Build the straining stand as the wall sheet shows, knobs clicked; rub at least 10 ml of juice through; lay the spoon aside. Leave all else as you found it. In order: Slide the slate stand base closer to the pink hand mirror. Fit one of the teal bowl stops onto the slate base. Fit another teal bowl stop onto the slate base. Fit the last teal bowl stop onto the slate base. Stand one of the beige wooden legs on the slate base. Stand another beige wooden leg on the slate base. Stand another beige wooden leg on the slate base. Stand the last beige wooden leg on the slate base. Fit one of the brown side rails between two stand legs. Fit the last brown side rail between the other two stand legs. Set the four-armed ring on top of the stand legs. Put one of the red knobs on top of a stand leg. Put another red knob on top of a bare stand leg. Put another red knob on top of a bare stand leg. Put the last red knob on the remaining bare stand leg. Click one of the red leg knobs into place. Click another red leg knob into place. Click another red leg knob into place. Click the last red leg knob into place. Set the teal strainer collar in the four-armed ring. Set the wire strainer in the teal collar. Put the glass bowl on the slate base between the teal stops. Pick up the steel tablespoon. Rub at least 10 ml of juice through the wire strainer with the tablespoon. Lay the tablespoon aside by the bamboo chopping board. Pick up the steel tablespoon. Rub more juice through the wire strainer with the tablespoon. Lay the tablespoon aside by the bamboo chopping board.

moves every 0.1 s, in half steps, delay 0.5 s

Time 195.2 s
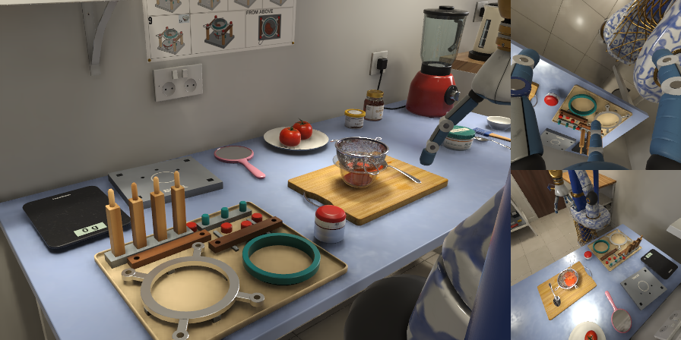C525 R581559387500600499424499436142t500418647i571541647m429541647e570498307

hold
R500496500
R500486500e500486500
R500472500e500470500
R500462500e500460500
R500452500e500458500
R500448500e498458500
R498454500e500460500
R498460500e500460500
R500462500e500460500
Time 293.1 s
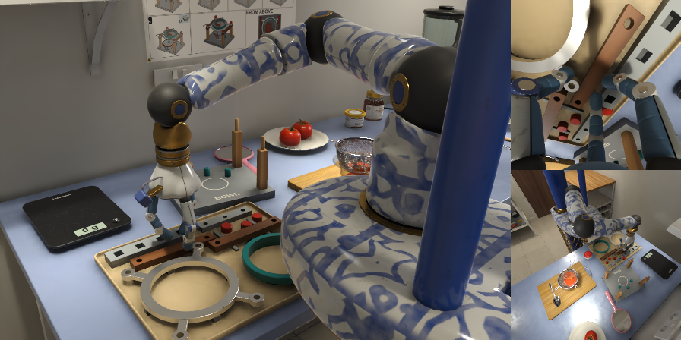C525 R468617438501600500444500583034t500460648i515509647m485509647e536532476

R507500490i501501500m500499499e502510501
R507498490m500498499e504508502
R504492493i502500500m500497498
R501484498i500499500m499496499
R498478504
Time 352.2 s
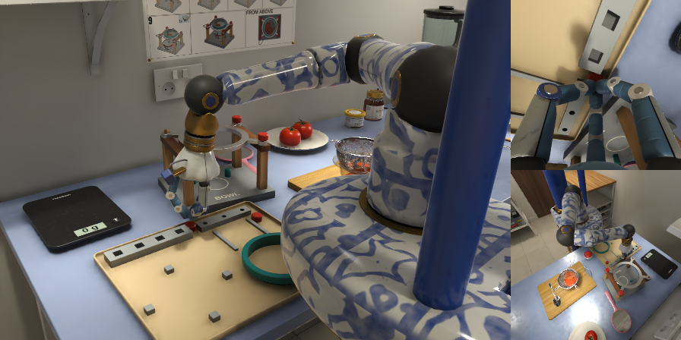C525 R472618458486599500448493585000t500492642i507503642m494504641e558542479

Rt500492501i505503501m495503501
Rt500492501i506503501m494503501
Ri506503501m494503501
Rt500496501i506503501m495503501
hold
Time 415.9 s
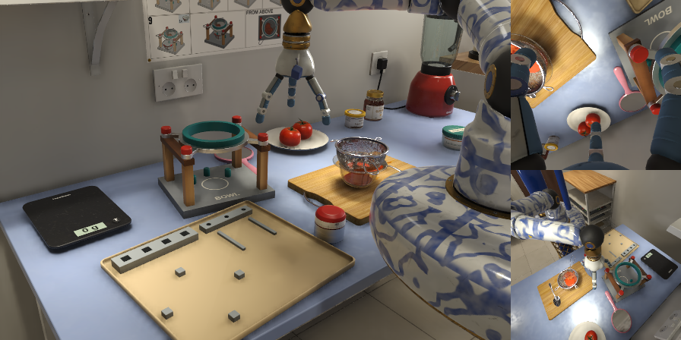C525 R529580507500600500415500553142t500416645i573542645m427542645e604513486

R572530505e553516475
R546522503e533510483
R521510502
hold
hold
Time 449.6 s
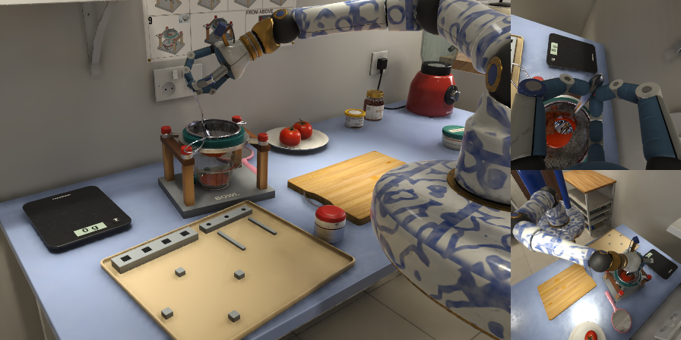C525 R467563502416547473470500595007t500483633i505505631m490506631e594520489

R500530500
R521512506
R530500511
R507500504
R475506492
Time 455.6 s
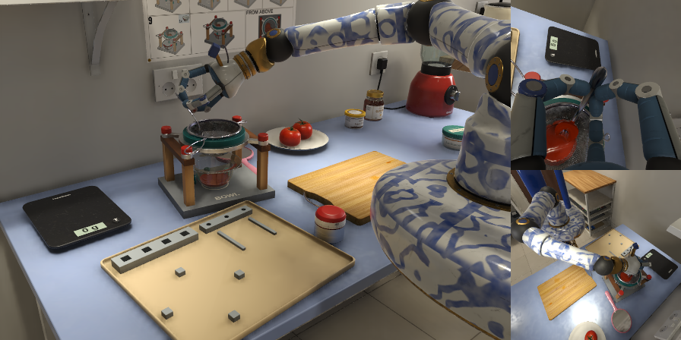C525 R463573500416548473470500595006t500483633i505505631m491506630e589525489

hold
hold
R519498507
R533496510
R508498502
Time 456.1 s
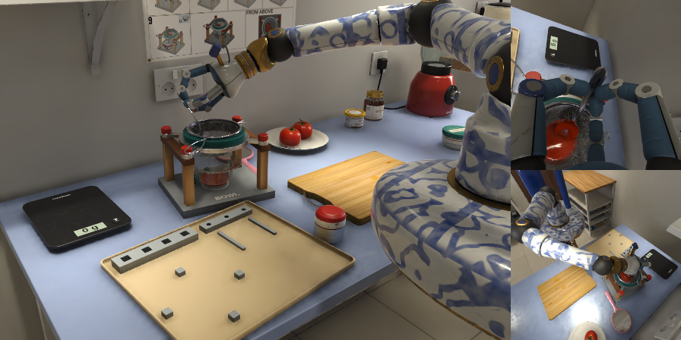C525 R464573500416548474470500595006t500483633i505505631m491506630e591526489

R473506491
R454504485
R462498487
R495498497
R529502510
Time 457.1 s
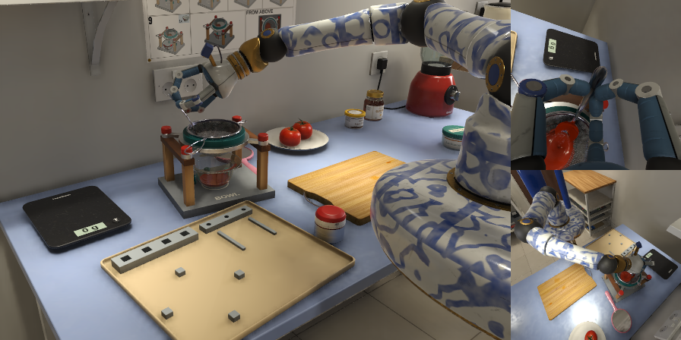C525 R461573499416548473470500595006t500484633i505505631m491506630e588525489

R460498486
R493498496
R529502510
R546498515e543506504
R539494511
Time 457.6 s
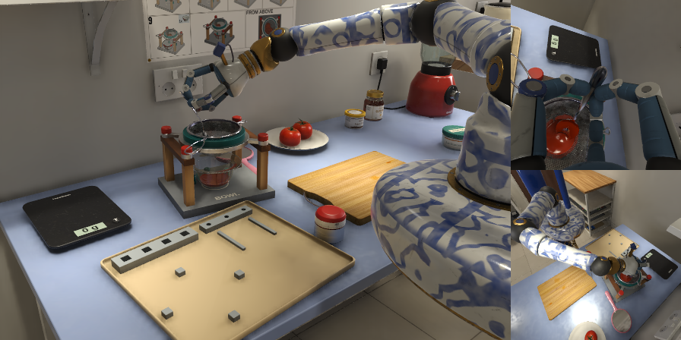C525 R465573501416548473470500595006t500484633i505505631m491506630e592525489

R506498501
R473506491
R455504486
R459498488
R495498497
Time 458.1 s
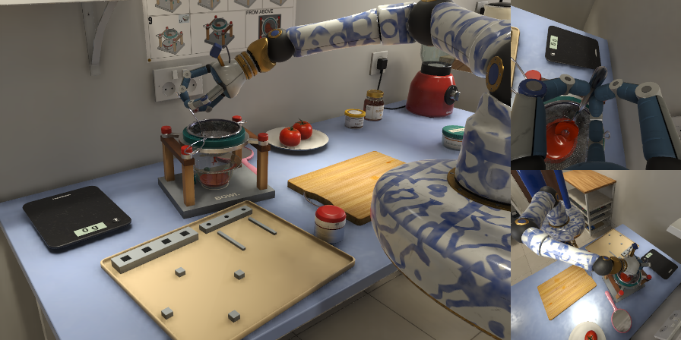C525 R466573501416548474470500595006t500484633i505505631m491506630e593525489

R529502508
R546498515
R538494513
R505498503
R471506490
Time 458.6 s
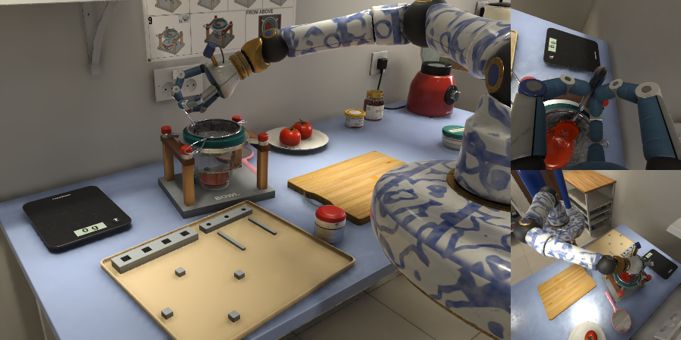C525 R460573499416548473470500595006t500484633i505505631m491506630e588526489

R455504486
R462496487
R495498497
R527502509
R545498514
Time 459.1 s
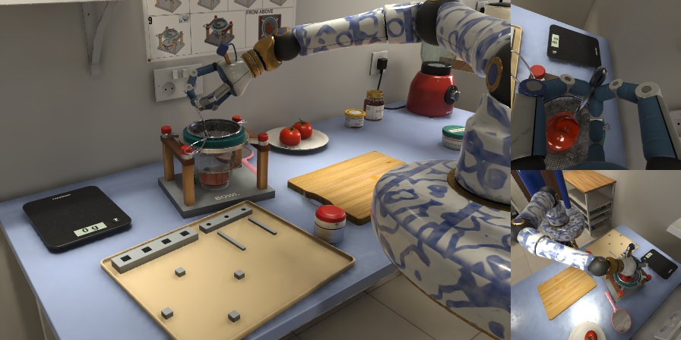C525 R468573502416548474470500595006t500484632i505505631m491506630e594525489

R539494511e539506502
R506498501e506506501
R472506493e473508500
R455504486
R462496487
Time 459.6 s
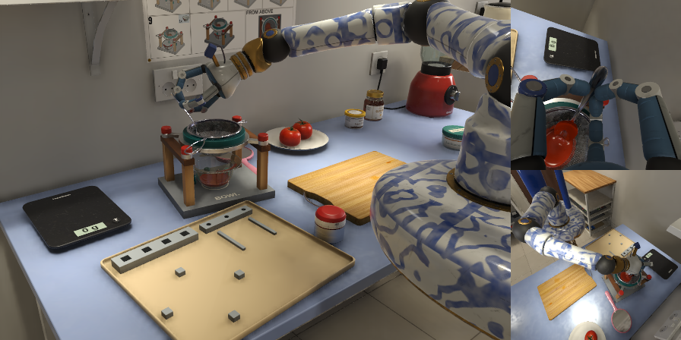C525 R463573500416548474470500595006t500484632i505505631m491506630e590525489

R495498497
R527502509
R544498515
R539494511
R506498501
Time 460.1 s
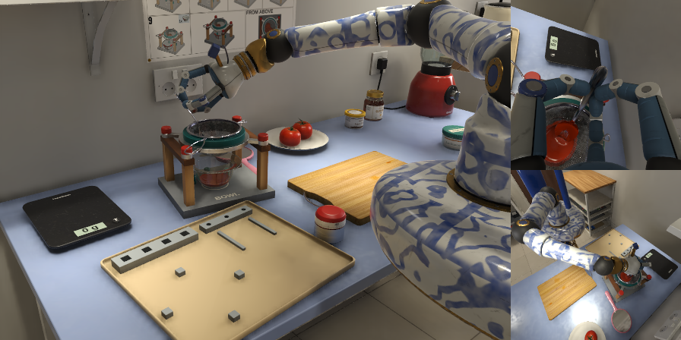C525 R463573500416548473470500595006t500484632i505505631m491506630e590526489

R473506491
R455504486
R462498487
R495498497
R529502510
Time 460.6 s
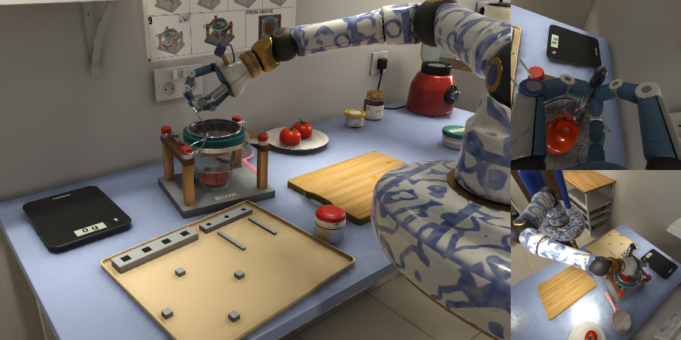C525 R468573502416548474470500595006t500484632i505505631m491506630e594525489

R544498515
R539494511
R506498501
R473506491
R455504486
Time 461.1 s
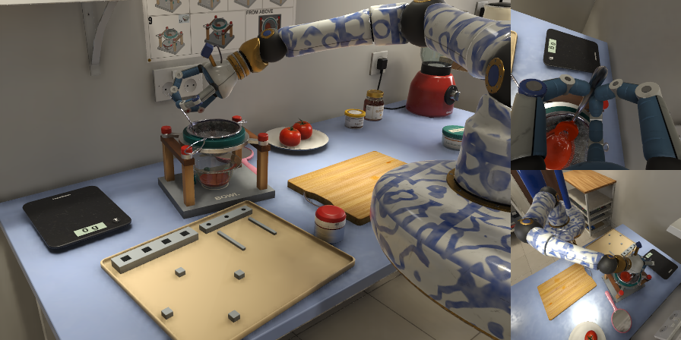C525 R461573499416548473470500595006t500484632i505505631m491506630e588525489

R459496488
R495498497
R529502508
R545496514
R538492513e535502502
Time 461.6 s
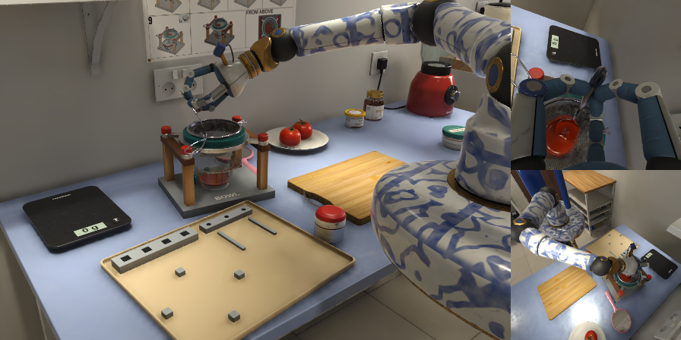C525 R465573501416548473470500595006t500484632i505505631m491506630e592525489

R505500503e506508501
R475506492
R473506491
hold
hold
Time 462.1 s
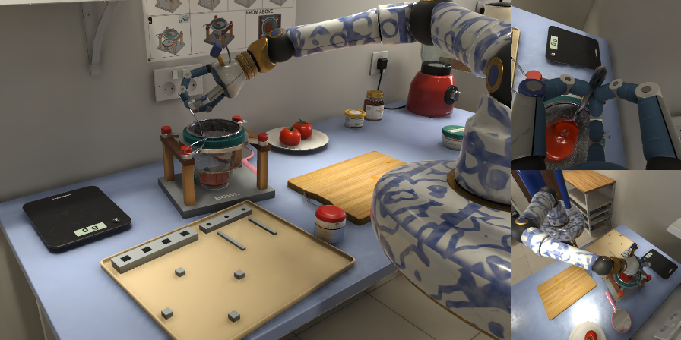C525 R466573501416548474470500595006t500484632i505505631m491506630e593525489

hold
hold
hold
hold
R481498493
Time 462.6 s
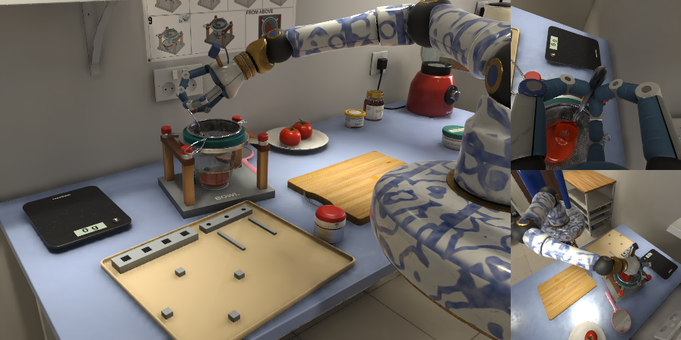C525 R464573500416548473470500595006t500484632i505505631m491506630e591526489

R469498491
R492502498
R529502508
R546496515
R539494511
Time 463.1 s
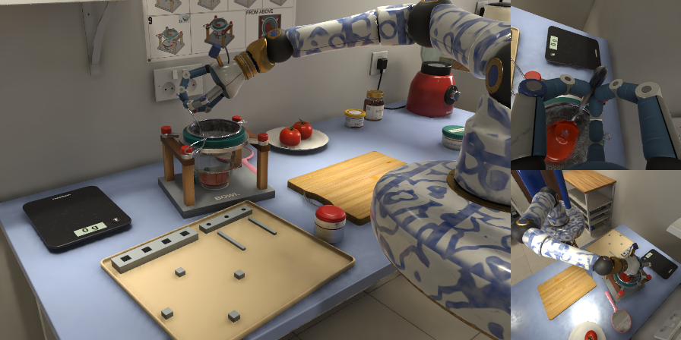C525 R464573501416548474470500595006t500484632i505505631m491506630e591526489

R504500500
R472506493
R455504486
R460498486
R493498496
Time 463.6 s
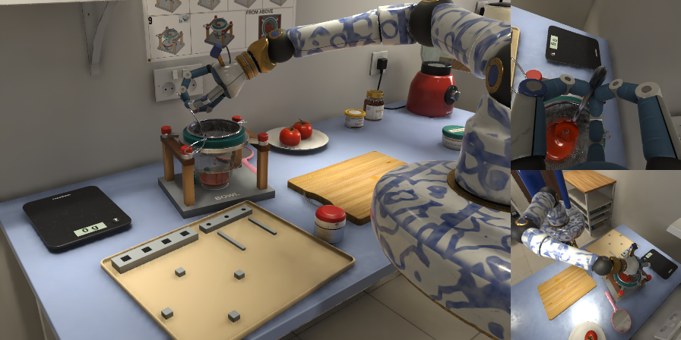C525 R466573501416548474470500595006t500484632i505505631m491506630e593525489

R529500510
R546496515
R539494511
R506500501e506506501
R472506493e478514500
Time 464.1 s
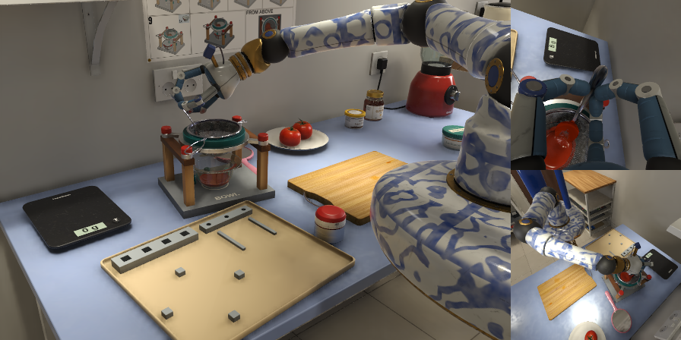C525 R461573499416548473470500595006t500484632i505505631m491506630e588525489

R455504486e462510499
R460498486e463498497
R493498496
R529502510
R546498516
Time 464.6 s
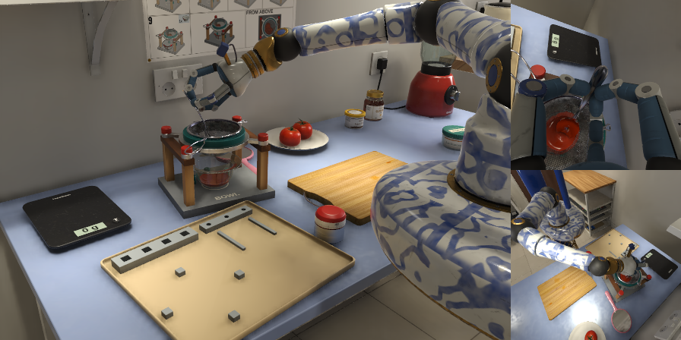C525 R468573501416548474470500595006t500484632i505505631m491506630e594525489

R539494511
R506498501
R473506491
R455504486
R460498486
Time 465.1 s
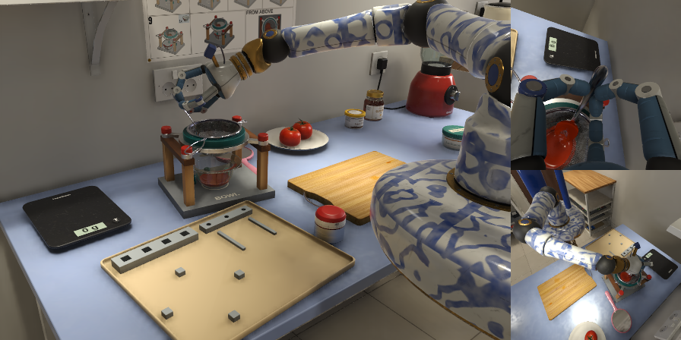C525 R463574500416548474470500595006t500484632i505505631m491506630e590526489

R495498497
R529502510
R544498515
R539494511
R506498501
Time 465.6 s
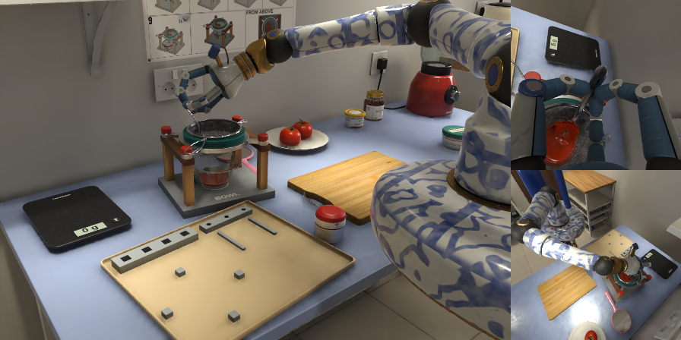C525 R463574500416548473470500595006t500484632i505505631m491506630e589526489

R472506493
R455504486
R460496486
R495498497e496506500
R529502510
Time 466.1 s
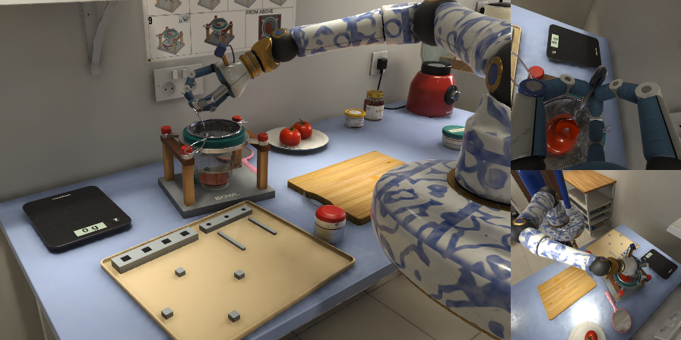C525 R468573502416548474470500595006t500484632i505505631m491506630e594525489

R545498514
R539494511
R506498501
R472506493
R455504486
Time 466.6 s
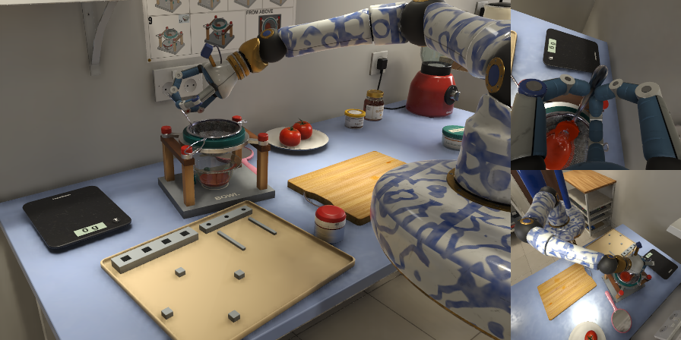C525 R461574499416548473470500595006t500484632i505505631m491506630e588526489

R460498486
R495498497
R529502510
R546496515
R539492511
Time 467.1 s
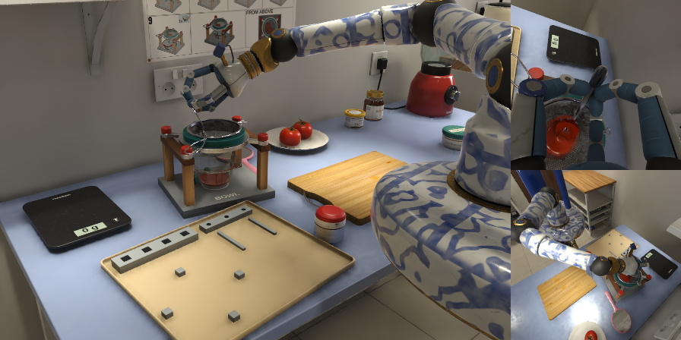C525 R465573501416548473470500595006t500484632i505505631m491506630e592526489

R505498503
R471506492
R454504485
R462498487
R495498497
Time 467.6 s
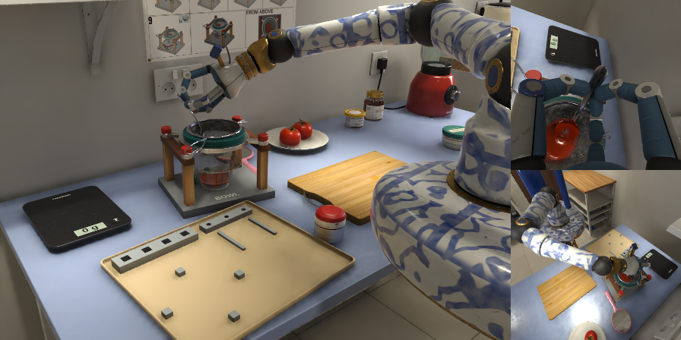C525 R466573501416548474470500595006t500484632i505505631m491506630e593525489

R529502510e529510504
R545498514e543506504
R539494511
R506498501
R473506491
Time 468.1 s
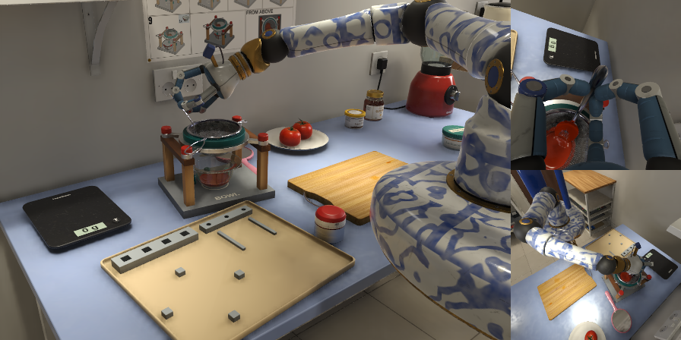C525 R461573499416548473470500595006t500484632i505505631m491506630e587525489

R455504486
R460498486
R495498497
R525502508
R527502509
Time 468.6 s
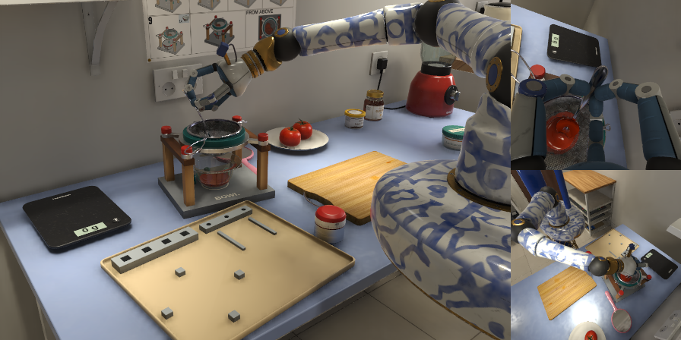C525 R468573501416548474470500595006t500484632i505505631m491506630e594526489

hold
hold
hold
hold
hold
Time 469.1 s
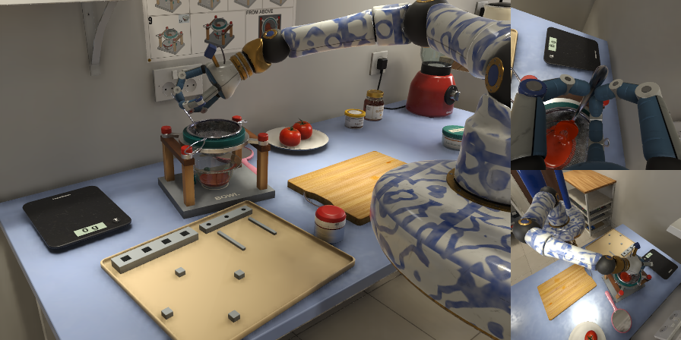C525 R463574500416548474470500595006t500484632i505505631m491506630e590526489

hold
hold
hold
R519496507
R533494510
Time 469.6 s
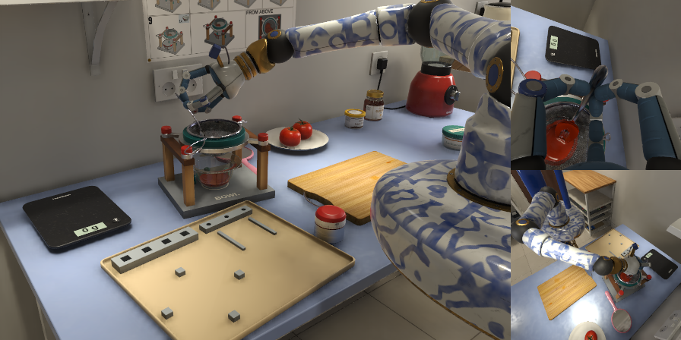C525 R464574500416548473470500595006t500484632i505505631m491506630e591526489

R508500502
R471508490
R454504485
R462496487
R495498497
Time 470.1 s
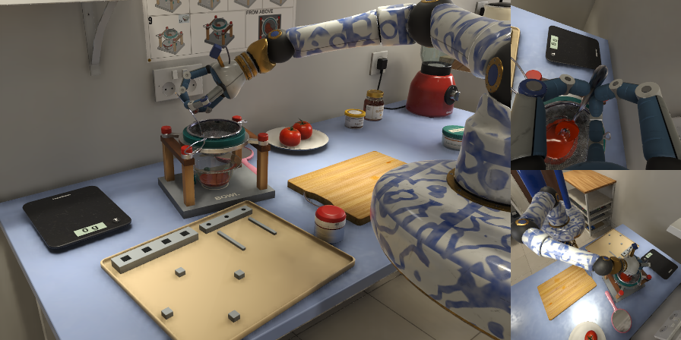C525 R466573501416548474470500595006t500484632i505505631m491506630e592525489

R529502510
R545498514
R539494511e537506503
R505498503e506508501
R472506493
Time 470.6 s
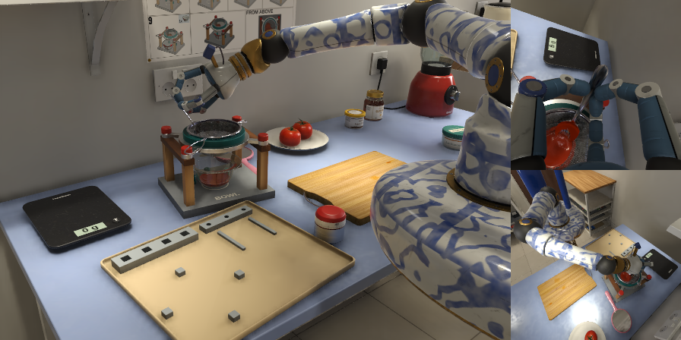C525 R461574499416548473470500595006t500484632i505504631m491506630e587525489

R454504485
R460498486
R495498497
R529502510
R546498515
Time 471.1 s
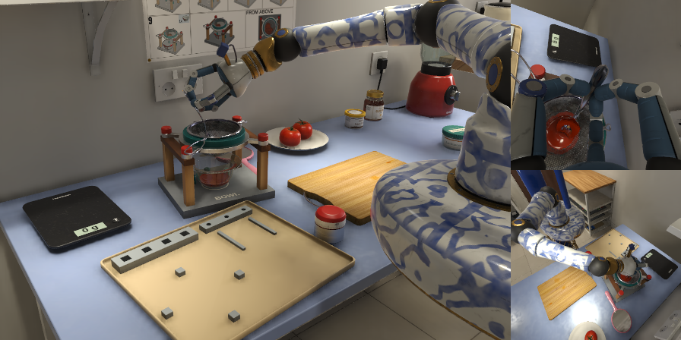C525 R468573502416548474470500595006t500484632i505504631m491506630e594526489

R541494512
R506498501
R471506490
R454504485
R462498487
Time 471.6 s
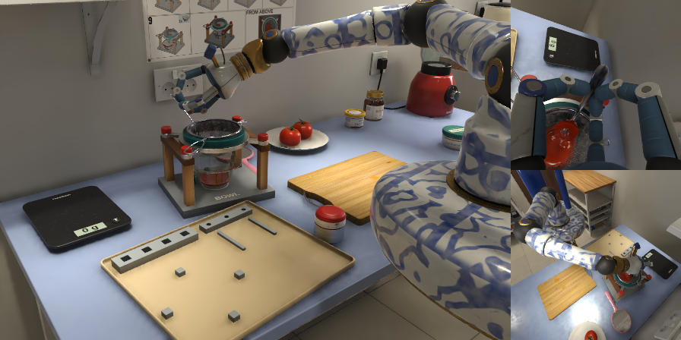C525 R463574500416548474470500595006t500484632i505505631m491506630e590526489

R495498497
R529500510
R544496515
R539494511
R506500501
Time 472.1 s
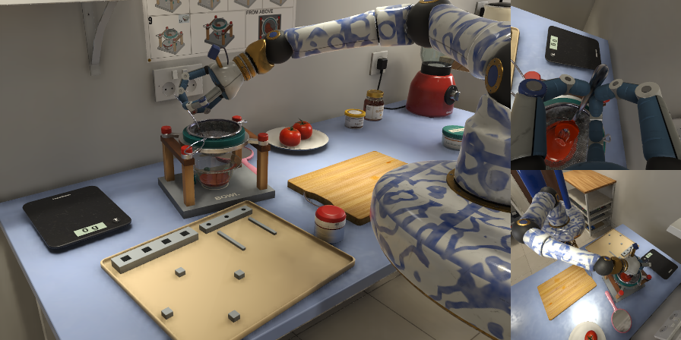C525 R462574500416548473470500595006t500484632i505504631m491506630e589526489

R472506493
R455504486
R460496486e468506497
R495498497
R529502510
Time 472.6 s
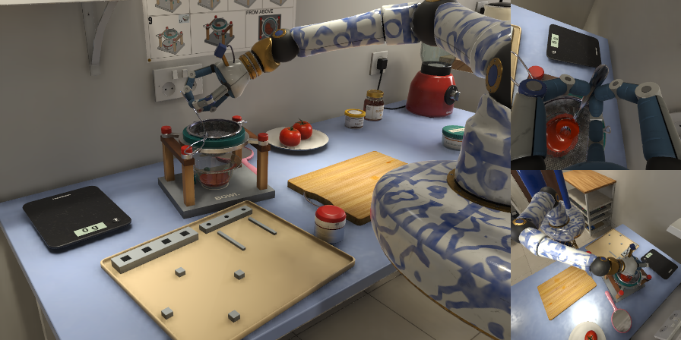C525 R468573502416548474470500595006t500484632i505504631m491506630e594525489

R545498514
R539494511
R506498501
R472506493
R455504486
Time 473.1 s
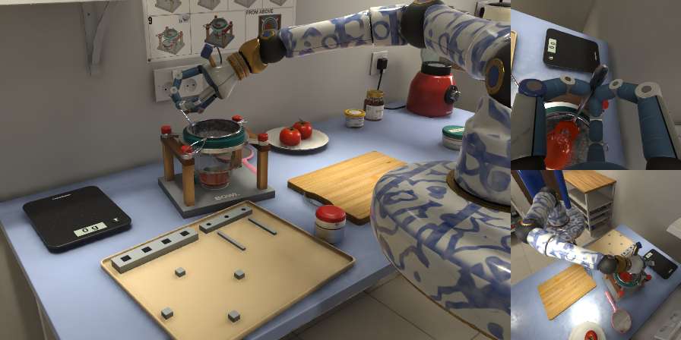C525 R461574499416548473470500595006t500484632i505504631m491506630e588526489

R460498486
R495498497
R529502510
R546498515
R539494511
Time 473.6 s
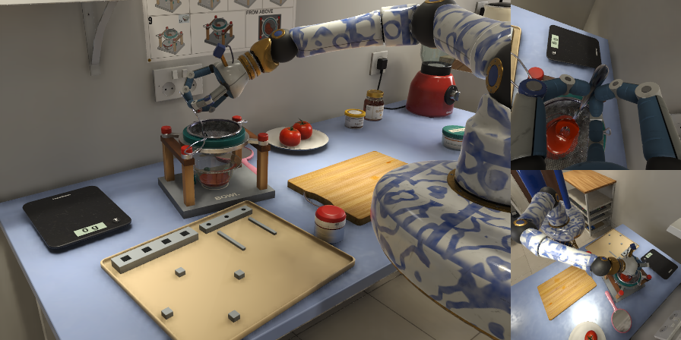C525 R465574501416548473470500595006t500484632i505505631m491506630e592526489

R506498501
R472506493
R455504486
R460496486
R493498496
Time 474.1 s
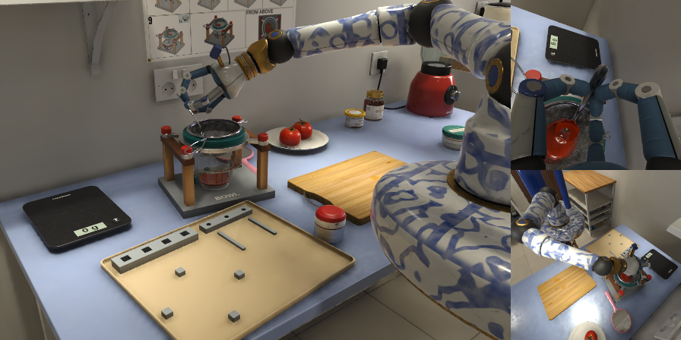C525 R466574501416548474470500595006t500484632i505505631m491506630e593526489

R529502510
R546496515
R539492511
R506500501e506506501
R471506492e478516500
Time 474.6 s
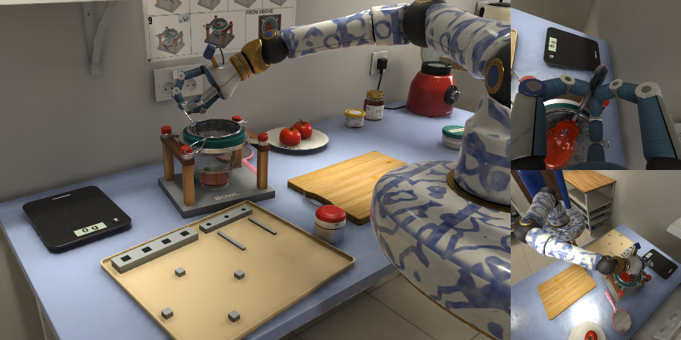C525 R461574499416548473470500595006t500484632i505505631m491506630e587526489

R455502486e461504498
R462498487e463496497
R495498497e496502500
R529502510e528506503
R546498516e541502503
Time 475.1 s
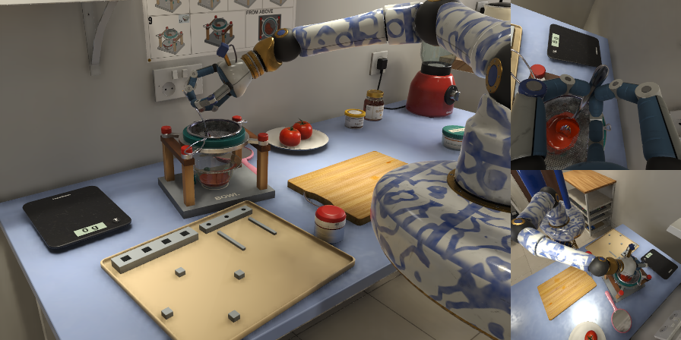C525 R468573501416548474470500595006t500484632i505505631m491506630e594525489

R539494511e533492501
R504498500e504498500
R475506492e478508500
R475506492e478506500
R490502497e489498499
